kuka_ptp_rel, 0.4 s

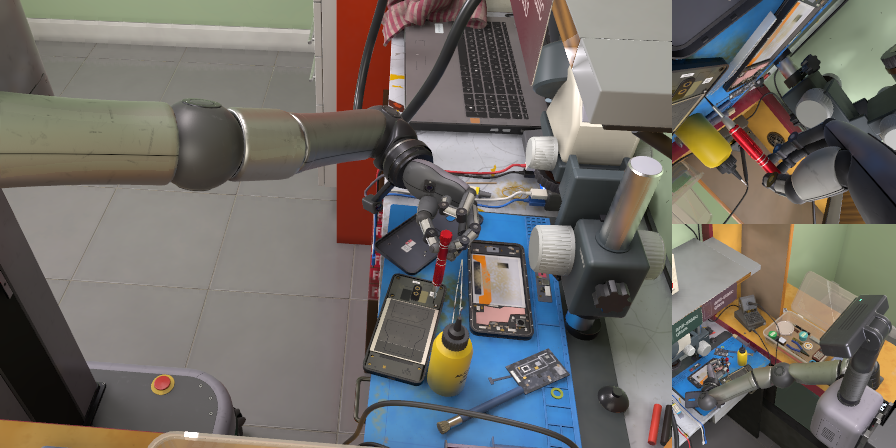R joints 71 -21 63 31 20 109 -153, 566 -17 121, -8 -100 -3, 100 -8 -3, 6, tips 12 29 105, 21 48 106, 5 47 106, -9 36 46. Torso joints 742. Camera 487 -531 654, -6 71 -70, 100 9 0

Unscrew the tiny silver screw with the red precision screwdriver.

PTP_REL {A1 0.24, A2 1.22, A3 -0.81, A4 3.15, A5 -0.78, A6 0.49, A7 1.67}
GRIP(0.0)
SET_thumb({thumb_x 1.5, thumb_y 0.1, thumb_z -1.1})
